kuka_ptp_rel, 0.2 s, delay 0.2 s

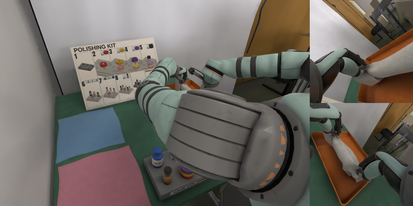R joints 100 -2 -98 42 -130 76 -83, 595 136 80, 6 32 -95, 80 -59 -14, 0, tips 14 37 102, 18 49 105, 3 48 104. L joints 64 35 -40 45 97 -38 -29, 737 212 81, 33 -15 -93, -76 54 -35, 0, tips 13 -38 102, 20 -47 105, 4 -48 104. Torso joints 241. Base. Camera -107 303 532, 81 5 -58, 6 -100 0

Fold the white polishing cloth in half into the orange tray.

R: PTP_REL {A1 1.72, A2 2.04, A3 -0.26, A4 1.28, A5 1.03, A6 1.95, A7 -2.13}
L: PTP_REL {A1 0.49, A2 -0.65, A3 0.70, A4 0.84, A5 -0.82, A6 2.23, A7 0.30}
